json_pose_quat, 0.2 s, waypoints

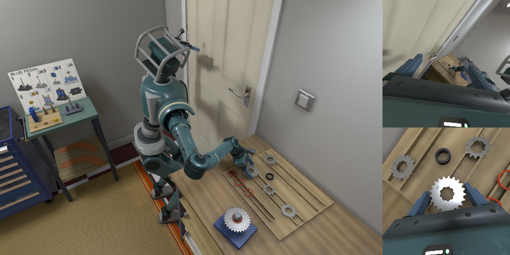R 392 -433 34, 52 -30 -80, -51 -86 0, 85. L 286 310 409, 60 -80 -7, -71 -57 42, 110. Base. Camera -132 -1156 1063, 20 73 -66, 96 -27 -1
{"right": {"position": [0.392, -0.433, 0.034], "rotation": [0.082, 0.916, -0.249, 0.304], "gripper": 0.085}, "left": {"position": [0.286, 0.310, 0.409], "rotation": [0.430, 0.709, -0.179, 0.530], "gripper": 0.110}, "base": [0.000, 0.000, 0.000]}

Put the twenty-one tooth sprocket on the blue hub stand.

{"right": {"position": [0.392, -0.433, 0.041], "rotation": [0.083, 0.916, -0.249, 0.304], "gripper": 0.079}}
